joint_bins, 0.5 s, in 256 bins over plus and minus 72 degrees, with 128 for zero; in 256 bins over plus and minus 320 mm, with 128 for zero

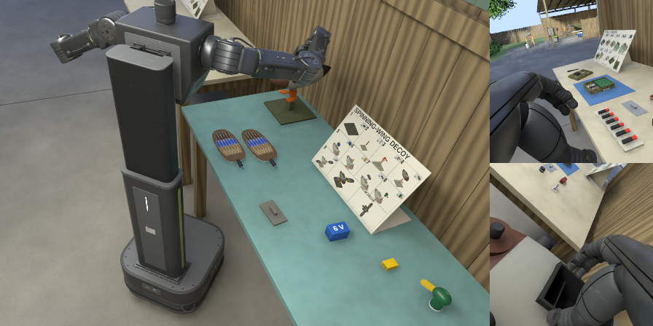R joints 65 48 -58 62 93 -62 -42, 637 -332 1060, 2 0 -100, 71 70 1, 46, tips 13 10 104, 20 69 105, 5 70 105, -8 36 47, -18 35 43. L joints -4 60 2 113 19 -49 86, 546 427 1086, 57 -22 -79, -66 -69 -29, 50, tips 12 -7 104, 20 -70 105, 6 -70 105, -8 -34 55, -18 -33 50. Torso joints 853. Base. Camera -973 -638 1888, 71 23 -67, 37 -93 8

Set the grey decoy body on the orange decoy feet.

126 128 128 128 127 131 127 100 128 128 128 128 128 128 128 128 128 128 128 128 128 128 128 128 128 128 128 128 128 128 158 128 128 128 128 128 128 128 128 128 128 128 128 128 128 128 128 128 128 128
